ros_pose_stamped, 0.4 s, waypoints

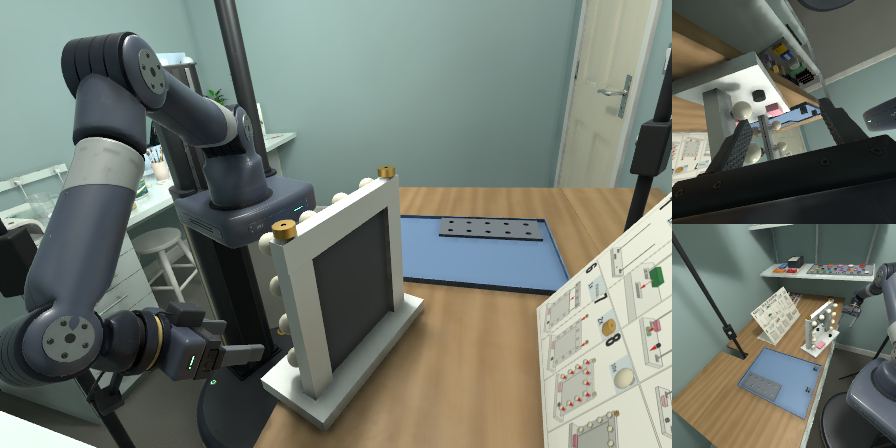R 440 -267 106, -9 77 -63, -100 -9 3, 79. Base. Camera 843 -413 454, -66 62 -43, 72 68 -12
pose: {position: {x: 0.4404, y: -0.2669, z: 0.1062}, orientation: {x: -0.660, y: 0.616, z: 0.327, w: 0.279}}
gripper: {position: 0.0794}
base: {forward: 0.0000, left: 0.0000, turn_left: 0.000}

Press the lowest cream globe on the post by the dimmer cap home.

pose: {position: {x: 0.3668, y: -0.2660, z: 0.1162}, orientation: {x: -0.661, y: 0.615, z: 0.328, w: 0.278}}
base: {forward: 0.0001, left: 0.0000, turn_left: 0.000}
